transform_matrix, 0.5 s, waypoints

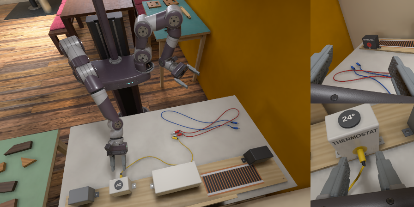R 627 -55 96, 77 -12 -62, -15 -99 0, 45. L 277 435 259, 85 52 -7, 45 -80 -40, 94. Base. Camera 878 118 897, -60 9 -79, 21 98 -5
right matrix: 0.615 -0.154 0.773 0.627 -0.098 -0.988 -0.119 -0.055 0.782 -0.003 -0.623 0.096; gripper: 0.045
left matrix: 0.265 0.449 0.854 0.277 -0.313 -0.797 0.516 0.435 0.912 -0.404 -0.070 0.259; gripper: 0.094
base: 0.000 0.000 0.000

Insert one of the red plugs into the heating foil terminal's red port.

right matrix: 0.442 -0.705 0.554 0.571 -0.425 -0.709 -0.562 -0.045 0.790 0.013 -0.614 0.111; gripper: 0.058
left matrix: 0.265 0.448 0.854 0.278 -0.313 -0.797 0.516 0.436 0.912 -0.404 -0.071 0.258
